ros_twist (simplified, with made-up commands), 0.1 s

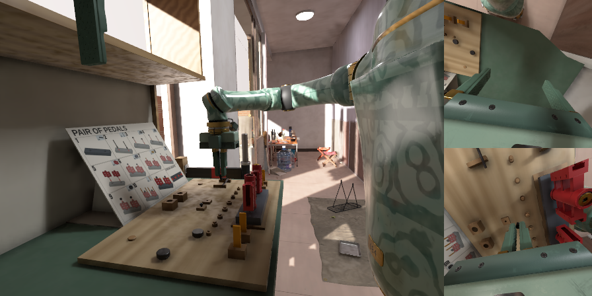R 478 -289 911, 0 0 -100, -99 12 0, 8. L 460 268 1141, 0 0 -100, 0 100 0, 110. Base. Camera 299 397 1078, 24 -96 -13, -97 -24 -5

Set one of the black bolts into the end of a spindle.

right_twist: {linear: {x: -0.054, y: -0.020, z: 0.044}, angular: {x: 0.04, y: 0.03, z: 1.83}}
right_gripper: {position: 0.007}
left_twist: {linear: {x: 0.000, y: 0.000, z: 0.000}, angular: {x: 0.00, y: 0.00, z: 0.00}}
left_gripper: {position: 0.110}
cmd_vel: {linear: {x: 0.000, y: 0.000}, angular: {z: 0.00}}
